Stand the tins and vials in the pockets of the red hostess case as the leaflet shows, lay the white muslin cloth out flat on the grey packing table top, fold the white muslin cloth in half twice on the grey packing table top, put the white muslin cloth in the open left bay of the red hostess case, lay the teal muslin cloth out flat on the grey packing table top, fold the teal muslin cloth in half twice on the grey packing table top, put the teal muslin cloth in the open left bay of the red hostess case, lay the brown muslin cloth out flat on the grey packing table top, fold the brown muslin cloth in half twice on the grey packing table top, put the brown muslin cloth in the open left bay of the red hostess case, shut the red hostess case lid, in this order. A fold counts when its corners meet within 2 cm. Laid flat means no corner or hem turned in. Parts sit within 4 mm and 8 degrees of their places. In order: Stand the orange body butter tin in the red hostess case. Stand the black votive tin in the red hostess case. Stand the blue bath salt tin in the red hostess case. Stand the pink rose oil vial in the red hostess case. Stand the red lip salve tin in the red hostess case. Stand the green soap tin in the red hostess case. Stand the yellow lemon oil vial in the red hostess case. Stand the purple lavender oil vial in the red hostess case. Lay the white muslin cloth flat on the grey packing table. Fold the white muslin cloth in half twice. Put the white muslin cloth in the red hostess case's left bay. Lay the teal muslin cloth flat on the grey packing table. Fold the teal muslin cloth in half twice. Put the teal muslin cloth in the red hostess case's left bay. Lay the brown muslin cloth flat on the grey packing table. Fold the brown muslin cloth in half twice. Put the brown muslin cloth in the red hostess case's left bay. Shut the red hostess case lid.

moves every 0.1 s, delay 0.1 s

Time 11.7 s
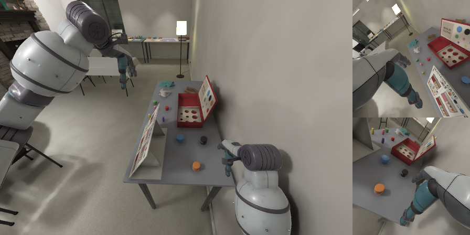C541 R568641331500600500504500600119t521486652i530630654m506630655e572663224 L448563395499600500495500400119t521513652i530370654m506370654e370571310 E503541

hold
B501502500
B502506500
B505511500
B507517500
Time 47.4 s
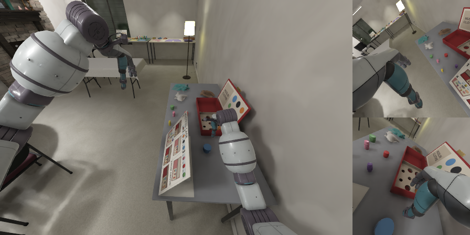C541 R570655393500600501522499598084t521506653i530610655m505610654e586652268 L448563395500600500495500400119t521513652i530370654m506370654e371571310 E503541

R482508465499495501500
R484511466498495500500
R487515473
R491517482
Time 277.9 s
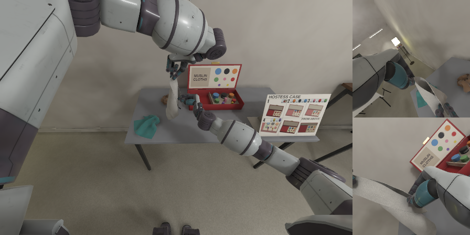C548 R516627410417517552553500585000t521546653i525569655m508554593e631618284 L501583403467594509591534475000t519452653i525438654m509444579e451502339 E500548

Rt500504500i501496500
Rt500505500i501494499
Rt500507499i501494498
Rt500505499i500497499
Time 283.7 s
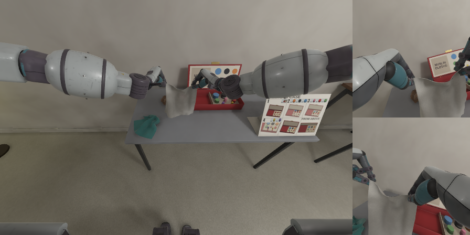C548 R535602410449576539495452588000t519550654i525566655m509556578e641513308 L489598409534581549508549413000t517452653i526439654m509444579e376523316 E500548

R500498499501502496500e483478506 L498503502500504498500
L500500502501502498500
R500500499500501499500
hold
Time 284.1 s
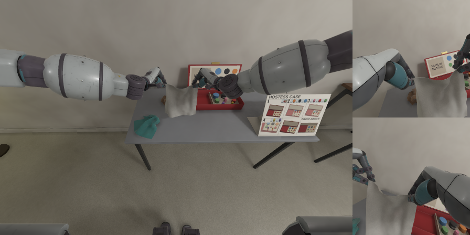C548 R535601410455578543495450586000t519550654i525566655m509556578e635504310 L489600410540579547503550413000t517452653i526439654m509444579e373526314 E500548

hold
hold
hold
R499500500
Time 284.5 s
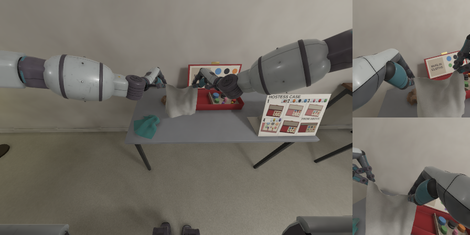C548 R535601410456578543496450586000t519550654i525566655m509556578e635504310 L489600410541578547503550414000t517452653i526439654m509444579e373526314 E500548

hold
hold
hold
hold
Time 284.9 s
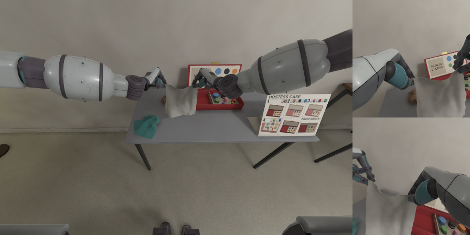C548 R535601410456578543496450586000t519550654i525566655m509556578e635503310 L489600410541578547504550414000t517452653i526439654m509444579e373526314 E500548

hold
hold
hold
hold
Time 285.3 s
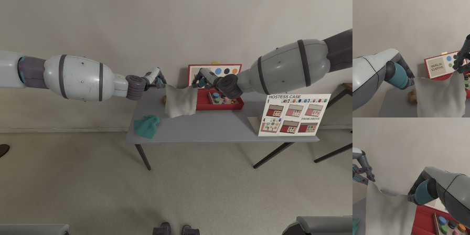C548 R535601410456578543496450586000t519550654i525566655m509556578e635504310 L489600410541578547504550414000t517452653i526439654m509444579e373526314 E500548

hold
R501500504e496497502 L500500504500501500500
R502500509500501500500e493496504 L500501509
R503501515500502500500e491496506 L500502515500502500500
R504504519500503500500e488497509 L500503520
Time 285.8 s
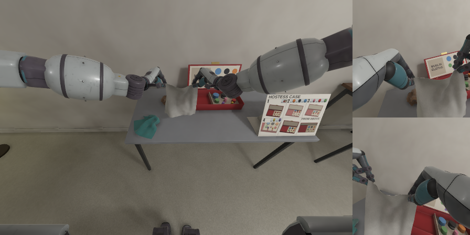C548 R535601411456578544496450586000t519550654i525566655m509556578e633503311 L489600411541578547503550414000t517452653i526439654m509444579e373526315 E500548

R505506523500503500500e487500511 L500505524500502500500
R504506526500503500500e488503511 L500506527
R503509527e489509512 L500509527500501500500
R502511525 L501510524
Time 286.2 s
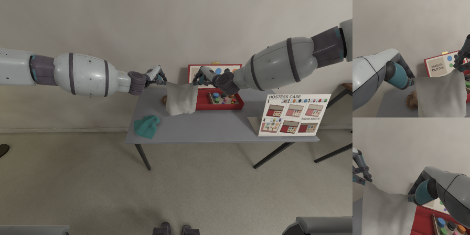C548 R537603421457578545500450587000t519550654i525566655m509556578e628503315 L489602422542578545500550413000t517452653i526439654m509444579e377527318 E500548

R501514519 L500513519
R500512515 L500512515
R499508510 L500509510
R500507506e501512503 L499507506
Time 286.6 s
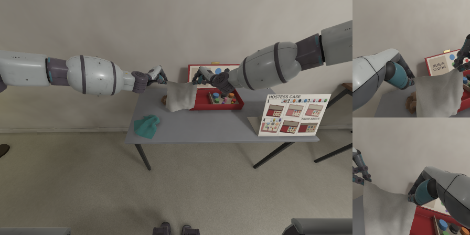C548 R538608430458578545500450587000t519550654i525566655m509556578e625509320 L489608430543579545500550413000t517452653i526439654m509444579e381532321 E500548

Re503509501 L499504503
R501501501
hold
R500500500
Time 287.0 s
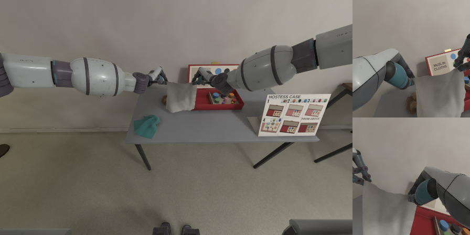C548 R538610432458578546500450587000t519550654i525566655m509556578e625512321 L489610432543578545500550413000t517452653i526439654m509444579e382534322 E500548

hold
hold
R500503497 L500503497
R500507494 L500507494e499502499
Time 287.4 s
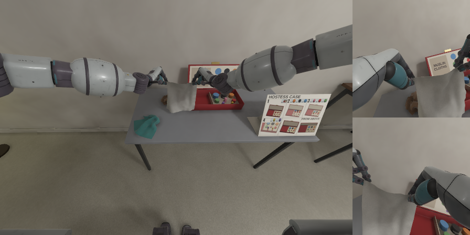C548 R538610432458578546500450586000t519550654i525566655m509556578e626512321 L489610432543578545500550413000t517452653i526439654m509444579e382534322 E500548

R500512491e508513498 L500512491
R500515489e513520496 L500514489
R501520485e514522496 L500519485
R500520483e514523495 L501521483
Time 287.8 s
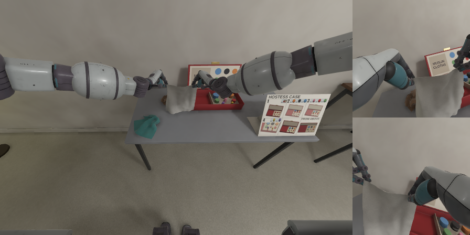C548 R538615428458579546500450587000t519550654i525566655m509556578e628517320 L489614429543578545500550413000t517452653i526439654m509444579e381536322 E500548

R499520482e515525494 L500521482
R499520481e513523494 L500520481
R500521480e513524493 L500521480
R500520481e514526492 L500521481
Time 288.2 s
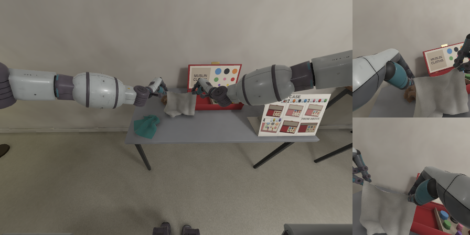C548 R538622422458579546500450586000t519550654i525566655m509556578e634527318 L489622422542578545500550414000t517452653i526439654m509444579e378543320 E500548

R501520481 L500520481
R500521480 L500522480
R499519480e510522492 L500519481
R500519481e512526490 L500519480
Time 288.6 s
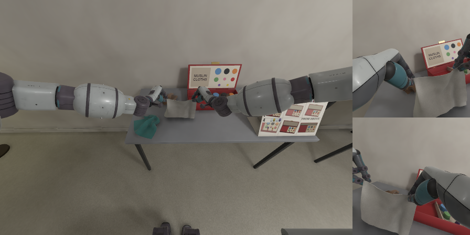C548 R538632412458579546500450587000t519550654i525566655m509556578e638535315 L489632412543578545500550413000t517452653i526439654m509444579e376549318 E500548

R501517482e510522492 L500517482
R501514485e506514495 L501514485
R499509490e502507497 L500509490
R499506493e501504498 L500506494
